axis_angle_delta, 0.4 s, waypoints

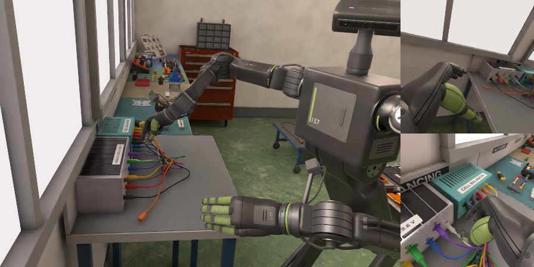R 544 -438 115, 46 3 -89, 6 -100 0, 14, tips 15 26 124, 15 68 125, 6 43 74, -10 41 65, -22 39 59. L 526 161 191, -2 -85 -53, -96 17 -23, 96, tips 15 12 123, 21 -106 124, 4 -106 125, -13 -107 122, -28 -104 102. Base. Camera 872 685 602, -42 -83 -36, -90 42 6

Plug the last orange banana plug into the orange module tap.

right position: 4.3 14.6 0.0; rotation: -0.02 0.01 1.00 17.3; thumb: 0.0 -0.1 0.0; index: 0.0 0.0 0.0; middle: 0.0 0.0 0.0; ring: 0.0 -0.1 0.0; little: 0.1 0.0 0.1
left position: 0.0 0.1 0.0; rotation: -0.21 0.97 0.10 0.1
base: 0.0 0.0 0.0
